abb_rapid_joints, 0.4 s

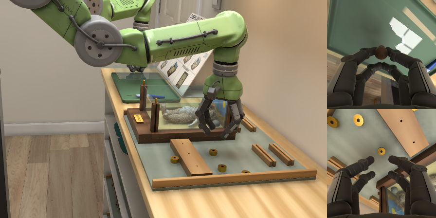R joints -4 -11 47 65 140 123 2, 491 -157 73, 3 4 -100, -77 64 0, 28, tips 18 -21 146, 18 22 146, -18 22 147, -18 -22 147. L joints 41 -9 58 46 136 124 -144, 390 470 69, -7 -4 -100, 49 -87 0, 9, tips 19 12 145, 18 -13 145, -18 -4 146, -18 6 145. Torso joints 844. Base. Camera 108 -1015 455, 25 91 -34, 97 -24 7
T_ROB_R: MoveAbsJ [-4.2,-11.1,47.3,65.0,139.5,123.1,1.9], vmax, fine, tool0;
T_ROB_R: g_MoveTo 27.6;
T_ROB_R: Set_thumb [18.2,-21.5,146.4];
T_ROB_R: Set_index [18.4,22.1,146.5];
T_ROB_R: Set_middle [-18.4,21.8,146.5];
T_ROB_R: Set_ring [-18.4,-22.1,146.7];
T_ROB_L: MoveAbsJ [40.8,-9.1,57.7,46.4,136.0,123.7,-144.4], vmax, fine, tool0;
T_ROB_L: g_MoveTo 8.9;
T_ROB_L: Set_thumb [18.7,11.9,144.9];
T_ROB_L: Set_index [18.4,-13.0,145.5];
T_ROB_L: Set_middle [-18.4,-3.5,145.6];
T_ROB_L: Set_ring [-18.4,5.5,145.2];
Set_torso [843.7];
Set_base [0.0,0.0,0.0];

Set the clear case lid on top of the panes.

T_ROB_R: MoveAbsJ [-4.1,-11.2,47.3,65.0,139.6,123.1,1.8], vmax, fine, tool0;
T_ROB_R: g_MoveTo 27.8;
T_ROB_R: Set_thumb [18.1,-21.8,146.2];
T_ROB_R: Set_index [18.4,22.1,146.4];
T_ROB_R: Set_middle [-18.4,21.7,146.5];
T_ROB_R: Set_ring [-18.4,-21.4,147.0];
T_ROB_L: MoveAbsJ [35.1,-16.2,63.8,51.8,132.6,131.6,-136.7], vmax, fine, tool0;
T_ROB_L: g_MoveTo 0.0;
T_ROB_L: Set_thumb [18.5,-17.4,127.1];
T_ROB_L: Set_index [18.4,28.1,117.4];
T_ROB_L: Set_middle [-18.4,36.9,111.6];
T_ROB_L: Set_ring [-18.4,-34.4,113.3];
Set_base [0.1,0.0,0.0];
